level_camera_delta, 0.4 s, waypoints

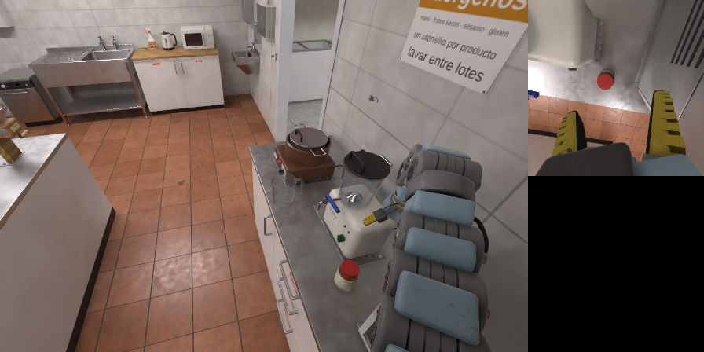R 347 563 392, 0 100 0, 66 0 -75, 92. Base. Camera 898, 0 66 76, 100 0 0

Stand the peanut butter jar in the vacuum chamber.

R464648521501445499501 B500500500
